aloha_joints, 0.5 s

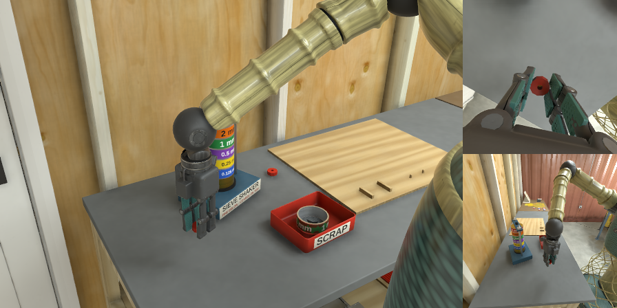R joints 119 7 53 102 -64 -55 -37, 664 131 106, 1 0 -100, -91 -40 -1, 29. Torso joints 639. Camera -89 432 718, 78 -40 -48, -46 -89 0
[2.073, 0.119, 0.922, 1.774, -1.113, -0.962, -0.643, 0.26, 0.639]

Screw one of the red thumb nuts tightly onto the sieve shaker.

[2.131, 0.226, 1.104, 1.718, -1.046, -1.219, -1.254, 0.17, 0.640]
